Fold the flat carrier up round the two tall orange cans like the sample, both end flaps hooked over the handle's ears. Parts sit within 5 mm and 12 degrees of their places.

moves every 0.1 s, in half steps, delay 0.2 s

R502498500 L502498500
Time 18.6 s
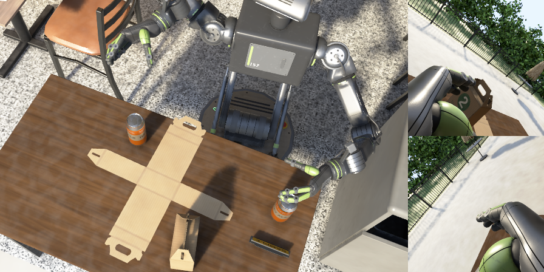C564 R456757433487525404401503514096t515488623i521606624m504606625r487607622l472604602e462771541 L574806367403513521523513596096t515512623i521394624m504394625r487393622l472396602e664852426

hold
R506502499499498496500
R511506495495494489500e499504502 L500500502
R517510492493488481500e499506504
R524514488490484474500e497510507
R532518486488482466500e496512507
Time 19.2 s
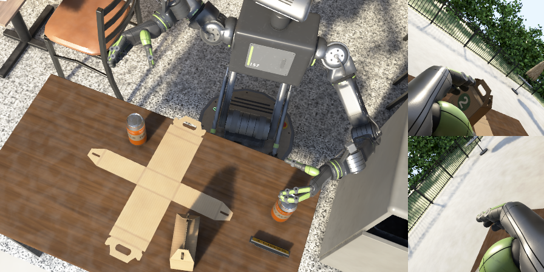C564 R458758432491523403401509511096t515488623i521606624m504606625r487607622l472604602e462771541 L574806367403513521523513596096t515512623i521394624m504394625r487393622l472396602e664852426

R542520486486478458500e494514508
R550516486484476448500e494516508
R556514487481474439500e494518510
R563508489479472429500e492520510
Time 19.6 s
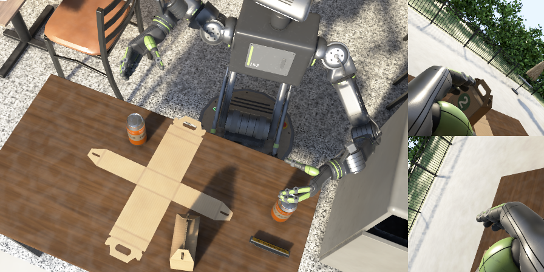C564 R465761429508515401405532497096t515488623i521606624m504606625r487607622l472604602e461774543 L574806367403513521523513596096t515512623i521394624m504394625r487393622l472396602e664852426

R568498494479472421500e490522511
R569490498479470410500e490526509
R567478505479470402500e490530509
R562464510481470393500e487530507
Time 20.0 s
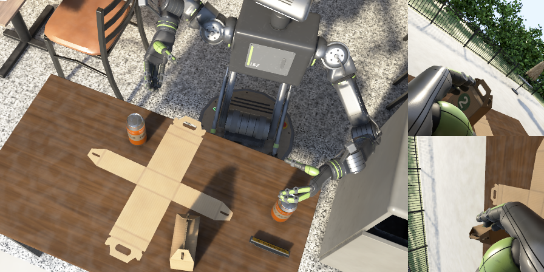C564 R481761426530483406444576468096t515488623i521606624m504606625r487607622l472604602e460778545 L574806367403513521523513596096t515512623i521394624m504394625r487393622l472396602e664852427

R553452516483468385500e487530505
R538442522483468377500e487534505
R518436525486468372500e486536503
R498436527490468369500
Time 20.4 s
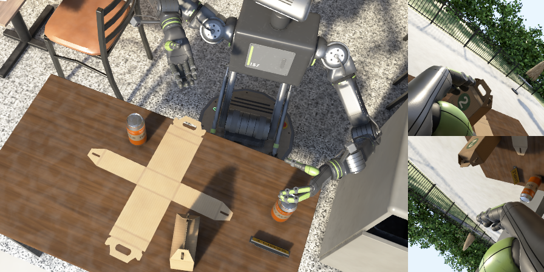C564 R493752429520445419524583450096t515488623i521606624m504606625r487607622l472604602e458783547 L574806367403513521523513596096t515512623i521394624m504394625r487393622l472396602e664852427

R475438526493466364500
R456448523494466362500
R436462517494468362500 L500498500
R423480512494470362500
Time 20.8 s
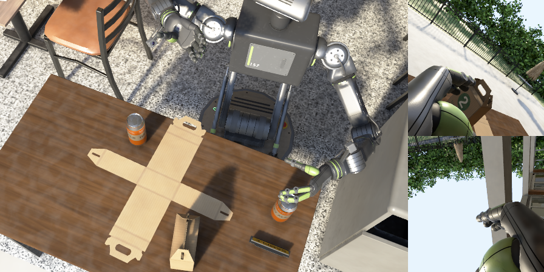C564 R488738435476439424591514460096t515488623i521606624m504606625r487607622l472604602e455790547 L574806367403513521523513596096t515512623i521394624m504394625r487393622l472396602e664852426

R413500506495470364500
R409522499495474366500e489526488
R412546494498480369500e492520492
R422566492499486373500
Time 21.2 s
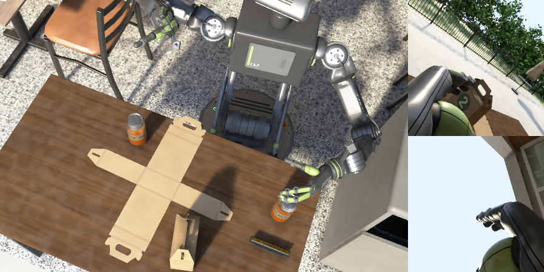C564 R470738437449477417563424482096t515488623i521606624m504606625r487607622l472604602e452798545 L574806367403513521523513596096t515512623i521394624m504394625r487393622l472396602e664852426

R432584489500490379500
R444598491502496387500e493518487
R457604494506504396500e490518484
R471608499510508403500e491516480
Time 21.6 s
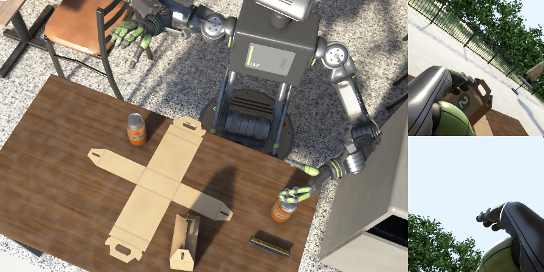C564 R453755435458521412476403489096t515488623i521606624m504606625r487607622l472604602e450802543 L574806367403513521523513596096t515512623i521394624m504394625r487393622l472396602e664852427

R484608504512510413500e492516483
R496604509515514423500e492514483
R503594514515516433500e492514481
R508586519517518443500
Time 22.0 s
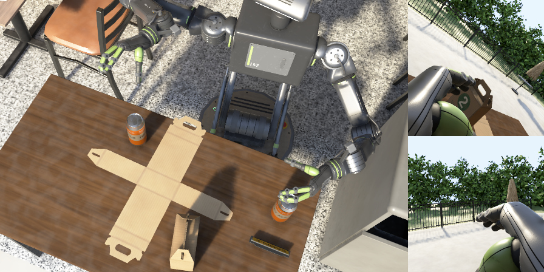C564 R449780435478548415419443488096t515488623i521606624m504606625r487607622l472604602e449806541 L574806367403513521523513596096t515512623i521394624m504394625r487393622l472396602e664852426

R513574522518516453500
R515564521518514461500
R513552522515514470500e494508485
R513540520513512476500
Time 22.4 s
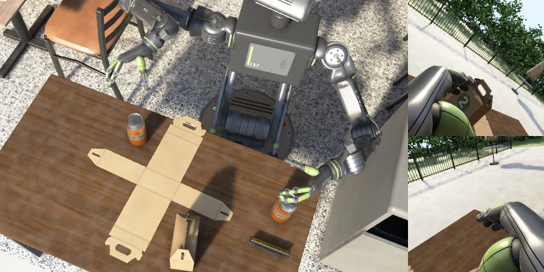C564 R451799439492563423402482496096t515488623i521606624m504606625r487607622l472604602e448808538 L574806367403513521523513596096t515512623i521394624m504394625r487393622l472396602e664852426

R510528514510508483500
R507518511507506488500
R505506505
hold
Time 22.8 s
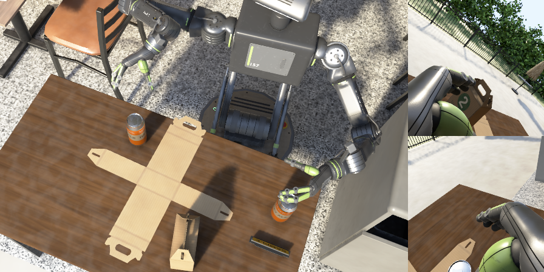C564 R454808443497570429400499503096t515488623i521606624m504606625r487607622l472604602e447809536 L574806367403513521523513596096t515512623i521394624m504394625r487393622l472396602e664852426

hold
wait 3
R502496501
hold
hold
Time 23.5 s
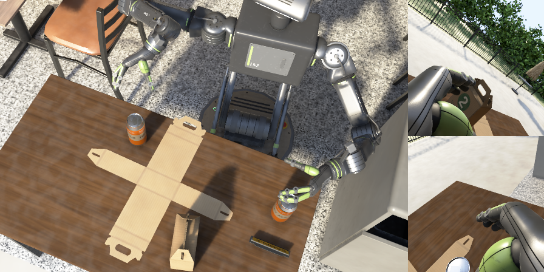C564 R454808444497571430400500504096t515488623i521606624m504606625r487607622l472604602e447809535 L574806367403513521523513596096t515512623i521394624m504394625r487393622l472396602e664852426

hold
R500506500500496500500 L509492502503492495500
R498516500500492500500 L513486503505482486500
R499518502500492500500 L518482506506476482500
R499518502500492500500 L520480506508472482500
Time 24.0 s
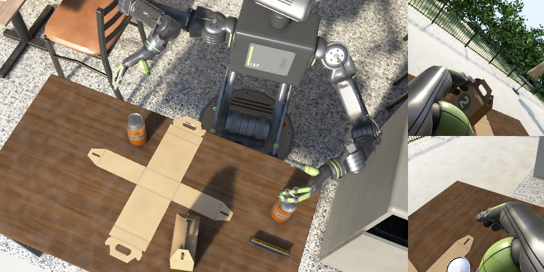C564 R454808444498571430400500503096t515488623i521606624m504606625r487607622l472604602e447808537 L574806367403514521523513597096t515512623i521394624m504394625r487393622l472396602e665851426

R498518500500492500500 L519480504510472479500
R496518499500492500500 L519480502510472479500
R494522499500490500500 L519482502508472480500
R494526499500488500500 L519486504508472480500
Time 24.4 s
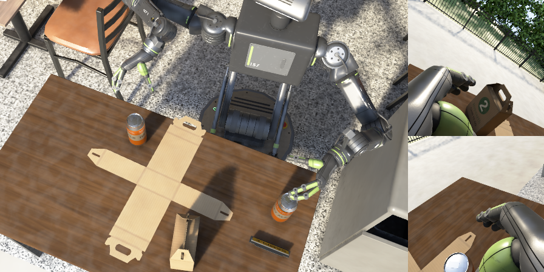C564 R453813444503571430400500496096t515488623i521606624m504606625r487607622l472604602e450806545 L578802367404528502503505600096t515512623i521394624m504394625r487393622l472396602e670843425

R494528499500488500500 L521492503510470479500
R494528499500488500500 L521500503510470479500
R494528499500488500500 L523514503510472479500
R494526499500488500500 L525532502508474480500
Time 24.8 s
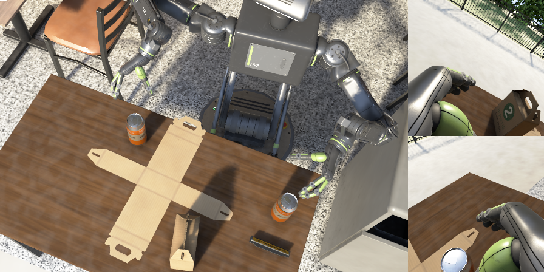C564 R452819444508571430401500488096t515488623i521606624m504606625r487607622l472604602e454805552 L583800367411543483481500598096t515512623i521394624m504394625r487393622l472396602e671834422

R496522499500490500500 L529558501508474482500
R498518499500492500500 L531580501508476484500
R498516499500494500500 L529592499507478484500
R498516499500494500500 L529592499505482486500
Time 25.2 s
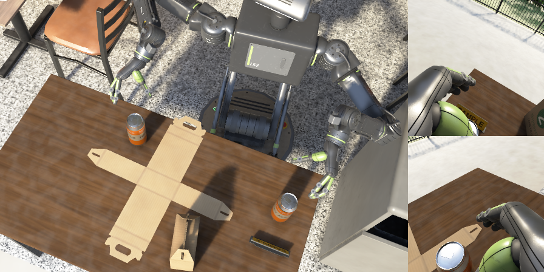C564 R451825444515571431402500479096t515488623i521606624m504606625r487607622l472604602e457804557 L589808367424556469461498592096t515512623i521394624m504394625r487393622l472396602e672831422

R496516499500492500500e504508509 L523580501505484488500
R496514499500494500500e503504505 L518560500504488491500
R498508499500496500500e502498501 L510532500503494495500
Re500500502
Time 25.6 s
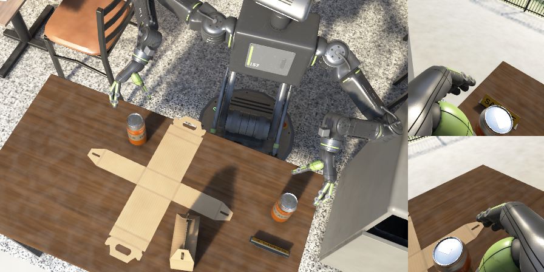C564 R450829443518571432404500474096t515488623i521606624m504606625r487607622l472604602e459804558 L595827367435565461448499585096t515512623i521394624m504394625r487393622l472396602e676836426

hold
hold
R502500500
hold
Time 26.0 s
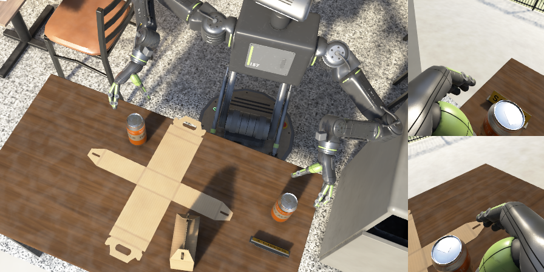C564 R449831443520571433404500472096t515488623i521606624m504606625r487607622l472604602e459804559 L596831367437567460446499584096t515512623i521394624m504394625r487393622l472396602e676837427

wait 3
R504520483t500503501i500499500m500499500r500495500l500497502 L487518489t500498501i500501500m500501500r500505500l500503502
R506542466t500512503i500494502m500497501 L471538480t500488503i500506502m500503501
R508550457t500504501i500498501m500498500 L461548472t500497501i500502501m500502500
R510548455t500512503i500493502m500494500r500495500l500496502 L458546471t500487503i500508502m500506500r500506500l500505502
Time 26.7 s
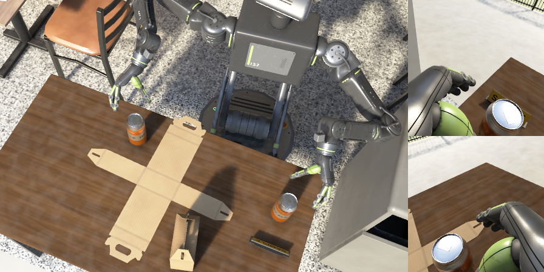C564 R450834441520571433404500472096t515489623i521605624m504606625r488604622l472603603e458804558 L594834365437567460446499584096t515511623i521395624m504394625r488396622l472397603e675838427

R513544458t500501499i500496500m500497499 L461544474t500499499i500504500m500503499l500503502
R514538464t500509500i500491500m500489500r500488500l501491504 L468538479t500491500i500508500m500511500r500512500l500508504
R510522479t500505498m500488500r500488500 L483520488t500495498i500503498m500512500r500512500l501509504
R504506493i500497498m500488500r500488500l500493503 Lt500493499m500512500r500512500l501507503
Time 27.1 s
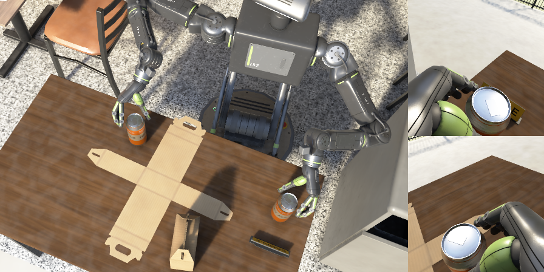C564 R452845432520571433404500472085t515498626i521595627m504601625r488598622l472598605e451807547 L585844360437567460446499584083t515501626i521406627m504399625r488403622l472402605e668843424

Rt500503498i500495499m500488500r500490500l500490502 L502498501t500492500i500505499m500512500r500505500l501510502
Rt500509499i500491499m500494500r500495500l500491501 Lt500496500i500511500m500505500r500505500l500505501
Rt500505500i500490500m500495500r500496500l500495500 Lt500496500m500505500r500504500l500504500
Rt500505500i500496500m500501500l500498500 Lt500497500i500499500m500502500r500502500
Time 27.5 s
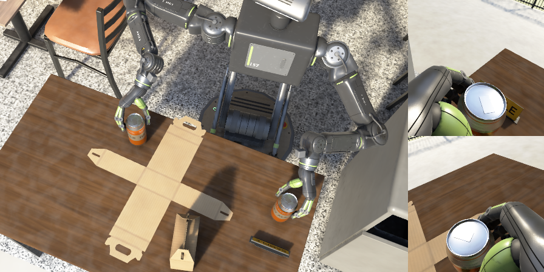C564 R452847430520571433404500472068t515505624i521589626m504586625r488583622l472587610e450808543 L583846359437567460446499584065t515493625i521410626m504414625r488415622l473414610e666845424

Rt500508500m500497499r500498500l500499500 Lt500484499i500502500m500505499
Rt501519499i500492500m500495499 Lt501473497i500508500m500507499
Rt502529496i500486499m500491499 Lt501472496i500512500m500508499
Rt502530496i500485499m500491499 Lt501472495i500515499m500513498r500503500l500503500
Rt502530495i499483499m500489499r500498500l500498500 L504498499i499516498r500504500
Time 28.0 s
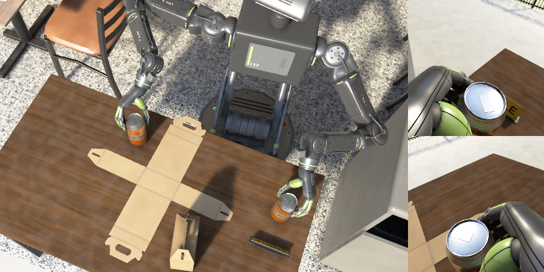C564 R452847430520571433404500472062t515509624i521585626m504585625r488581622l473583609e450808543 L583846359437567460446499584061t515490625i521414626m504414625r488417622l473415609e666845424

Ri499483498r500496499
L504498499t501472495r500504500
hold
hold
hold
